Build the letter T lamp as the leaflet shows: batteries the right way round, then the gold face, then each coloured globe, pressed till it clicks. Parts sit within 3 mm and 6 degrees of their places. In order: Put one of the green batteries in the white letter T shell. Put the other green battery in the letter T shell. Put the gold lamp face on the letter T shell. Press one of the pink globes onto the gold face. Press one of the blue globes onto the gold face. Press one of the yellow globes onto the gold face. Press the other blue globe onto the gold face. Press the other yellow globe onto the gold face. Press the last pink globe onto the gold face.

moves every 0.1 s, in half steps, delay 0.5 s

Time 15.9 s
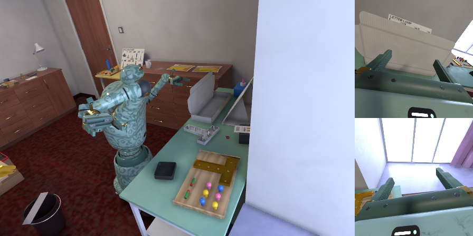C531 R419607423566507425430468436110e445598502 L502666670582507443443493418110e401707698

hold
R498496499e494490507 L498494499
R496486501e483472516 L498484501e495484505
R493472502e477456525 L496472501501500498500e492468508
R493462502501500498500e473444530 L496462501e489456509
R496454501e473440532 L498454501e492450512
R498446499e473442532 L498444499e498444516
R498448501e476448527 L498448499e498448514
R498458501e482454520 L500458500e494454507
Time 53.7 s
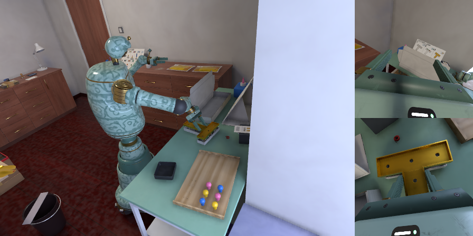C531 R522705552548579461437500422057e488634507 L466621697598508484485493401110e353654685

R500520500
R500514500
hold
hold
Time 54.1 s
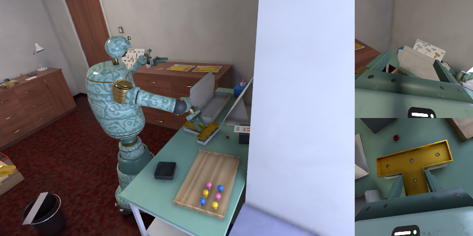C531 R522707552548579461437500423057e487635508 L466621697598508484485493401110e353654685

hold
R498502499
R498500499500500500513
hold
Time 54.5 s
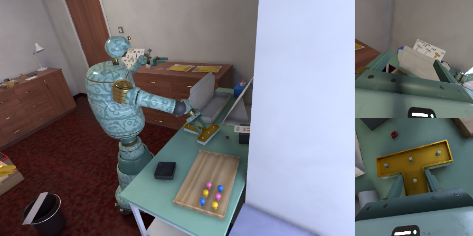C531 R522710552548578461437500423057e487636509 L465620697598508484485493401110e353654685

hold
hold
R500494500
R495476503
R489454501
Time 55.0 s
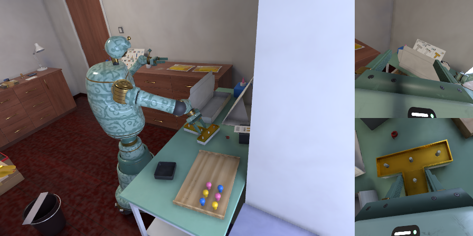C531 R522710552548578461437500422070e487637509 L466621697598508484485493401110e353654685

R481436480
R476426452498500499470
R480442422497500497500
R484466400
R486486391496502499500
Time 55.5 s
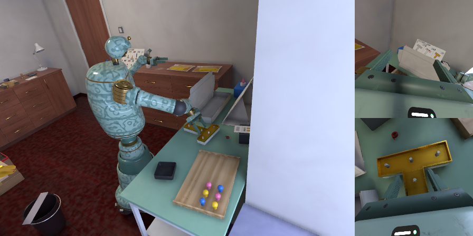C531 R521707553548579461437500422070e488634508 L466621697598508484485493401110e353654685

R489496387497502497500
R489502387497500497500
R489502387497500497500
R491504388497500497500e447478413
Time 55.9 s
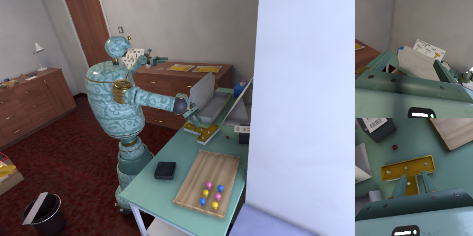C531 R517694541550578461437501422040e487626491 L466621697598508484484493401110e353654685

R491504390497500497500
R491502390497500497500
R489502389
R491502390497500497500
